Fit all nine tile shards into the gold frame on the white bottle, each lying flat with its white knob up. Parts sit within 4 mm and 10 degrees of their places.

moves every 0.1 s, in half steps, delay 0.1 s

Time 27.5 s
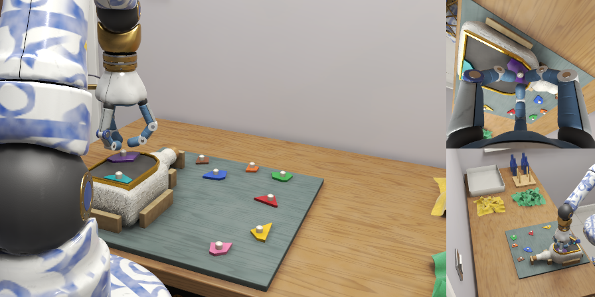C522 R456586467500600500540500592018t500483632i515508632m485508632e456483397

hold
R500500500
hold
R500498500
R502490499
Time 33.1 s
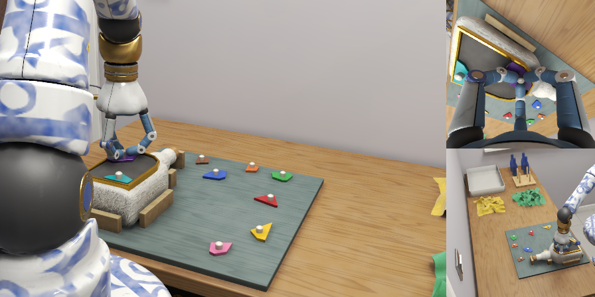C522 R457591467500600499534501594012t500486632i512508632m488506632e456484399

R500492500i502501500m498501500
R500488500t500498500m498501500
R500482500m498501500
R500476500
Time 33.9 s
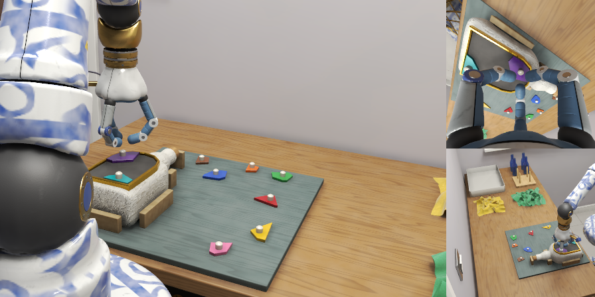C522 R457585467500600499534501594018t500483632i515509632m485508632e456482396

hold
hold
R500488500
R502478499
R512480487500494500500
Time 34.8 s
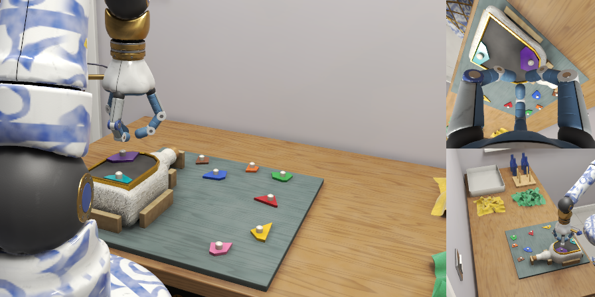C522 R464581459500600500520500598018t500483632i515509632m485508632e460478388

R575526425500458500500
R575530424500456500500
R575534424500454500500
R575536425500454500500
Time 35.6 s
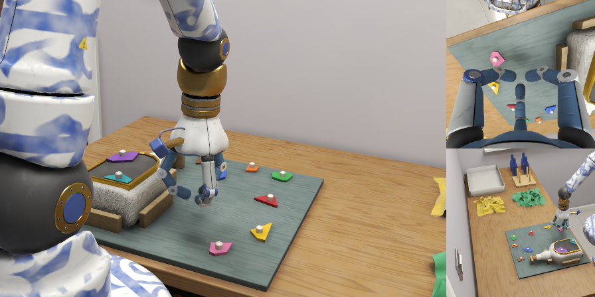C522 R497596426499600501454499589018t500483632i515509632m485508632e470476377

R537530463500474500500
R520524479501486498500
R507520491
R500512500
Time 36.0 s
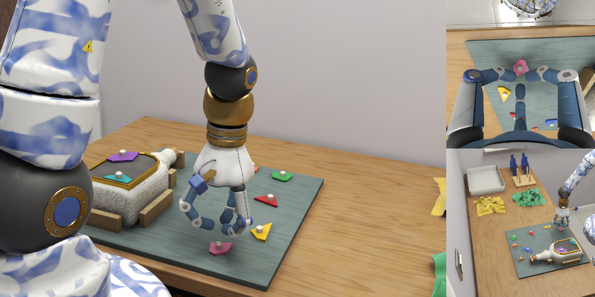C522 R504603419499600501440499580018t500483632i515509632m485508632e474477379

hold
R500500500
hold
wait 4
R498510499t500501500i499499499m501500500
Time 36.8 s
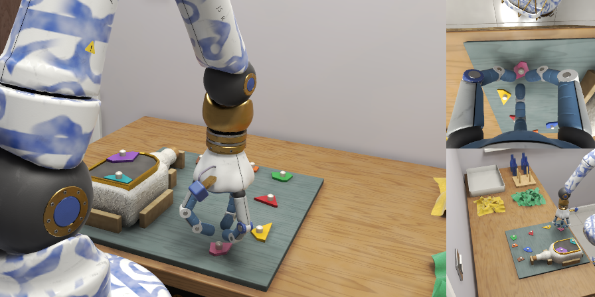C522 R504604419500600500440500580018t500483632i515509632m485508632e474477379

R498522499t500503499i496497498m504498498
R498526499t500501500i499499500m501500500
R500522500t500502499i497498498m503498498
R500518500t500499501i501501501m499501501
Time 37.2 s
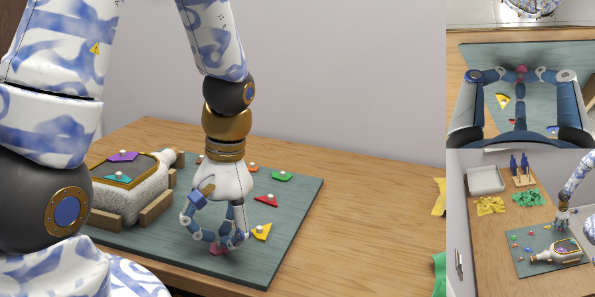C522 R504608419500600500440500580014t500485632i512507631m487507631e476478382

R500512500
Rm499501502
hold
R500500500
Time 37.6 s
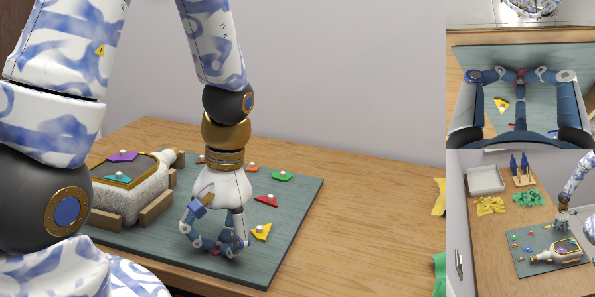C522 R503611419500600500440500580015t500484632i513508632m486508632e477479384

hold
Rt500503500i498499500m502499500
Rt500505500i496498500m504498500
Rt500505500
Rt500499500i498499500m504498500
Rt500501499i498499499m502499499
R500502500t500504497i495497496m505497496
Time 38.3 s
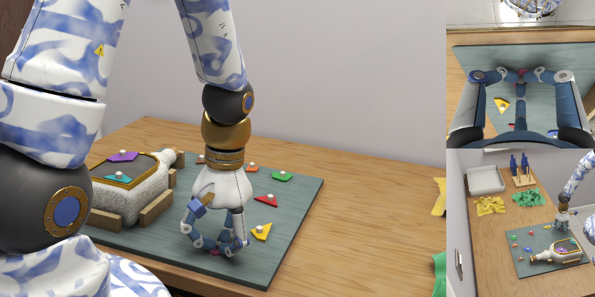C522 R503610419500600500440500580010t500487633i511507633m489506633e477479384

Rt500507496i491495494m508496494
Rt500505497i493496495m506496495
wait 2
R500488500t500505497i493496495m507496495
R498476501500504500500
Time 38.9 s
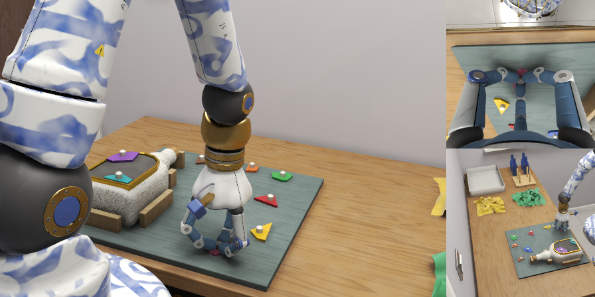C522 R503610419500600500440500580008t500488632i510506632m490506632e477479383

R490464507500518500500i493495495
R479456517500534500500
R463454527498558499500i492495494
R450454538498576499500
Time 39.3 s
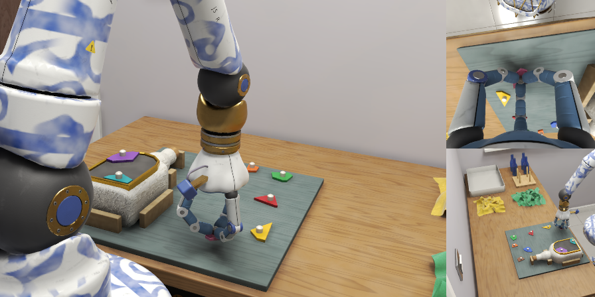C522 R500602422500600500458500591007t500488632i510506632m490506632e470476378

R442458544499584502500
R439462547499590502500
R437466549499590502500
R434468550500590500500
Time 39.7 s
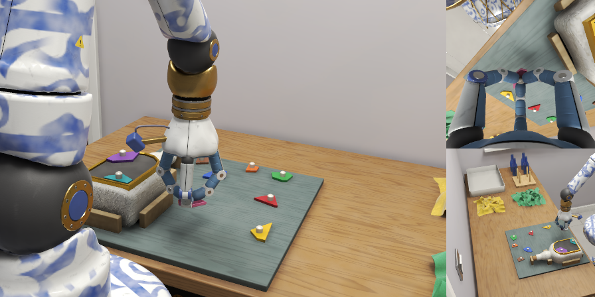C522 R487593432500600500521500598007t500488632i510506632m490506632e463475377

R435472548500590500500
R437478547499590502500
R443484542499588502500
R450490536500586500500
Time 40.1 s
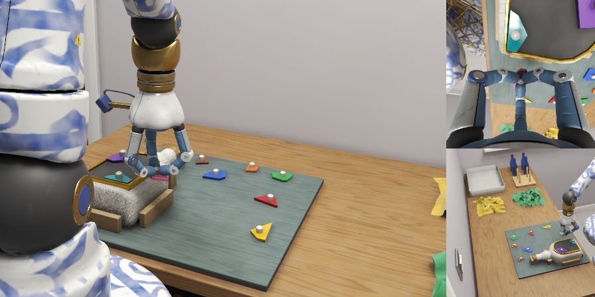C522 R472587443500600500578500562007t500488632i510506632m490506632e459475380

R461498529500568500500
R471504523500548500500
R484510512500526500500
R493514502e491504510
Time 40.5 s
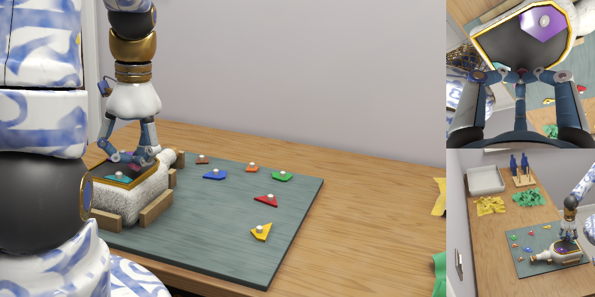C522 R465587448500600500597500523007t500488632i510506632m490506632e457476383

R500510500502502501500
R500502500502500501500
hold
hold
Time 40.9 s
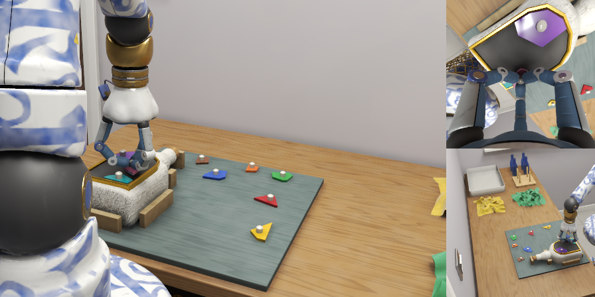C522 R464589449500600500598500519007t500488632i510506632m490506632e456477384

R500500500
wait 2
R500502500500498500500
R500506500500496500500
R500508500
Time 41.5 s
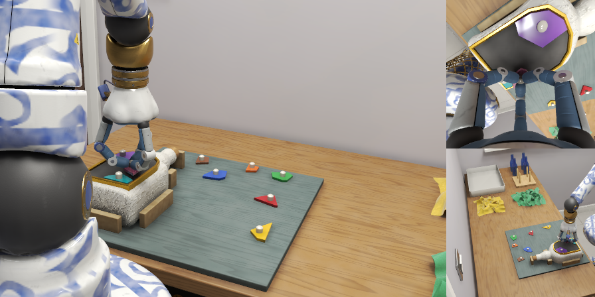C522 R464589449500600500598500520007t500488632i510506632m490506632e456477385

R500508500
R501508498
R501508498
R501506496
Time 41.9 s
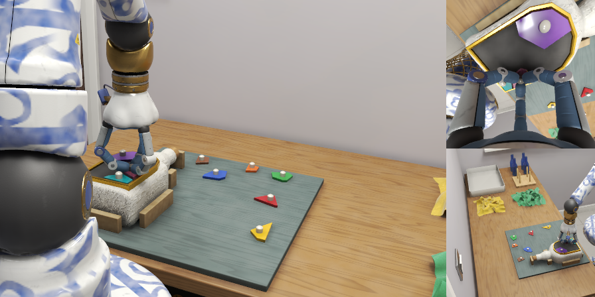C522 R464591449500600500598500521007t500488632i510506632m490506632e456477386

R501504496
R501504496
hold
R501502498
hold
Rt500504497i494496496m505497496
R501500498t500501499i498499499m502499499
Rt500499500i501500500m499500500
R501498498t500499500i501501500m499501500
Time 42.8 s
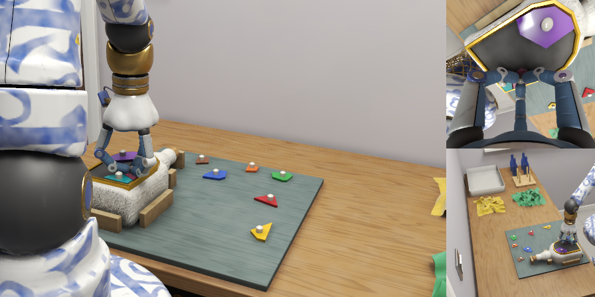C522 R464592448500600500598500521009t500487632i511506632m489506632e456477386

Rt500498500i501501500m498501500
R500498500t500498500i502501500m498501500
Rt500497500i502501500m498501500
R500492500m498501500
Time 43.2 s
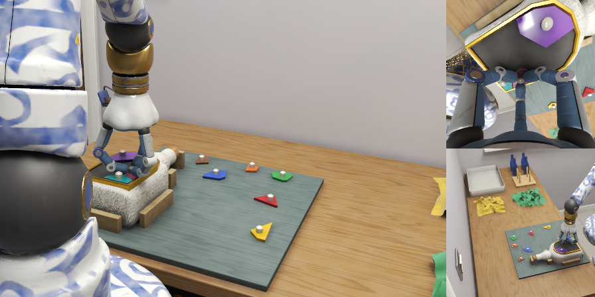C522 R464591448500600500598500521014t500485632i513507632m487507632e456477385

R500488500i501501500m498501500
R500482500i501501500
R500476500m499501501
R500476500t500499501
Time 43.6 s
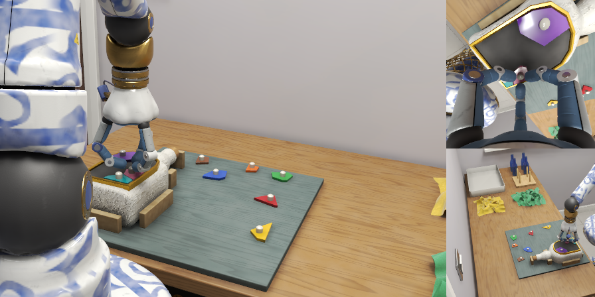C522 R464587448500600500598500521017t500483632i514508632m486508632e456476383

R500480500
R500488500
hold
hold
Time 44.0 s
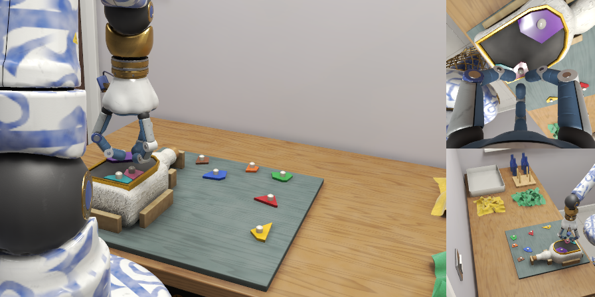C522 R464585448500600500598500521018t500483633i515508632m485509633e456476381

hold
R500488500
R501476504
R508480517500504500500
R517490536500508500500
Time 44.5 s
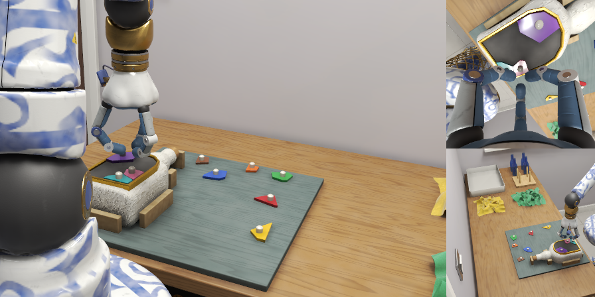C522 R465581450500600500598500520018t500483633i515508632m485509633e456476381

R528502562500514500500i501500501
R538512581500518500500
R542522595500522500500
R547526600502524501500
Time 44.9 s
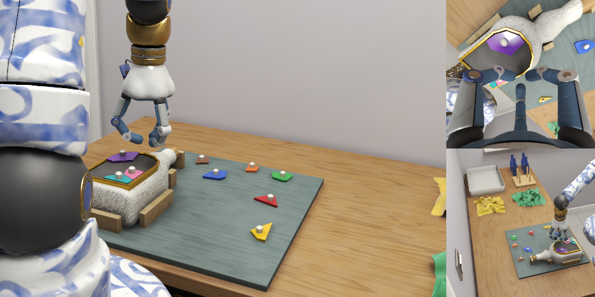C522 R472583466500600499600500507019t500483633i515508633m485509633e458482396

R548530603502524501500
R546532602502524499500
R546536602504524499500
R547538600504526499500
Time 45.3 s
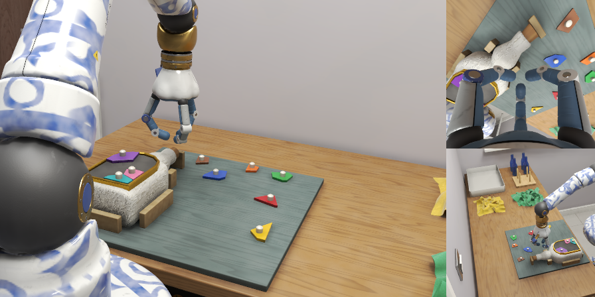C522 R481589486500600499600500491019t500482633i515508633m485509633e460493411

R544538593504524499500
R540538586502522501500
R533534569502520501500
R525532553504514499500
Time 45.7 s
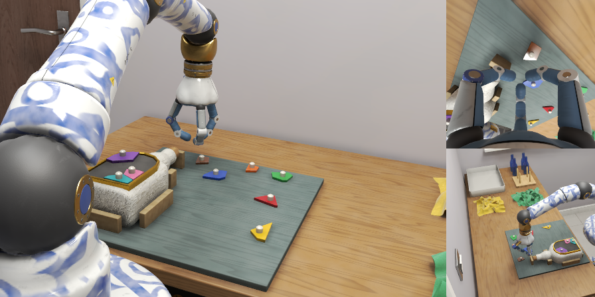C522 R491598507500600500596500471019t500482633i515508633m485509633e468520430

R513528529504506499500
R505522512
R503510505
hold
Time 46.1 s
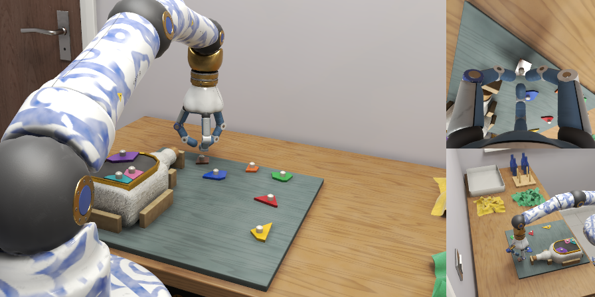C522 R493603511500600501595500469019t500482633i515508633m485509633e470528433

R500500500500502500500
hold
hold
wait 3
R503514497t500502499i497499499m502499499
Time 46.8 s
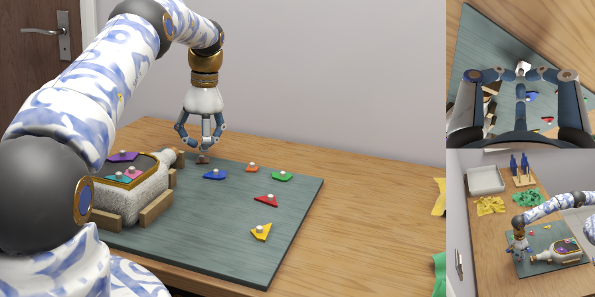C522 R493603511500600501595500468019t500482633i515508633m485509633e470528433

R504528493t500504498i495497497m505497497
R504528495t500501499i498499499m502499499
R501524498t500500501i501501501m499500501
R500518500t500499501
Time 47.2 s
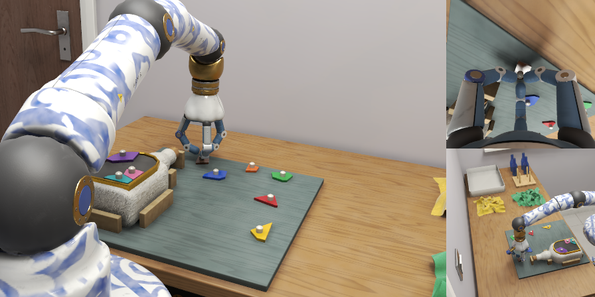C522 R493608510500600501595500468012t500485632i512507631m488507631e470528433

R500512500i501501501
R500506500
hold
hold
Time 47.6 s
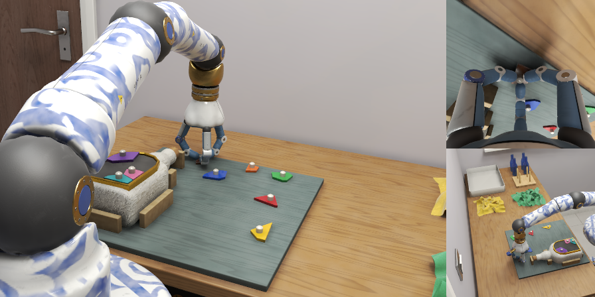C522 R493610510500600501595500468015t500484632i513508632m487507632e470530434

Rt500505500i496498500m504498500
hold
Rt500499500i496498500m504498500
Rt500500499i500499500m501500500
Rt500503498i497498498m503498498
Rt500507497i494496496m506497496
